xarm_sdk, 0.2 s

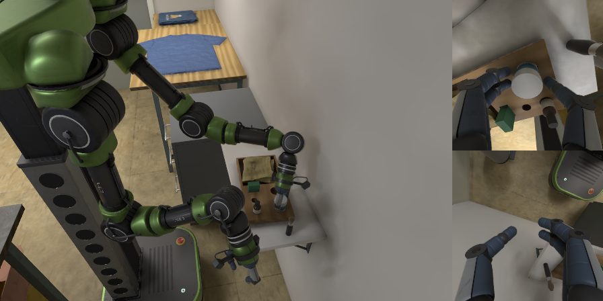R 379 -389 122, 0 0 -100, -43 90 0, 35, tips 0 -27 145, 12 25 147, -12 25 147. L 575 -131 59, 0 0 -100, -54 -84 0, 52, tips 0 35 145, 12 -34 146, -12 -34 146. Base. Camera 290 -752 904, 11 74 -67, 99 -17 -2
right.set_servo_cartesian([379.1, -389.3, 121.9, 179.9, -0.3, -154.4])
right.set_gripper_position(235)
right.move_thumb(0.0, -26.5, 145.3)
right.move_index(11.5, 25.3, 146.5)
right.move_middle(-11.5, 25.5, 146.9)
left.set_servo_cartesian([575.3, -131.4, 59.1, 179.9, 0.1, -32.6])
left.set_gripper_position(351)
left.move_thumb(0.0, 35.2, 145.1)
left.move_index(11.5, -34.1, 146.5)
left.move_middle(-11.5, -33.9, 146.5)
base.move(0.0, 0.0, 0.0)

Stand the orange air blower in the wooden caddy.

right.set_servo_cartesian([379.1, -389.2, 121.9, 179.9, -0.3, -154.4])
right.set_gripper_position(237)
right.move_thumb(0.0, -26.9, 145.1)
right.move_index(11.5, 25.0, 146.5)
right.move_middle(-11.5, 25.6, 147.0)
left.set_servo_cartesian([575.5, -131.4, 63.0, 179.9, -0.4, -32.6])
left.set_gripper_position(355)
left.move_thumb(0.0, 35.6, 145.2)
left.move_index(11.5, -34.6, 146.5)
left.move_middle(-11.5, -34.0, 146.4)
base.move(0.1, -0.2, 0.0)
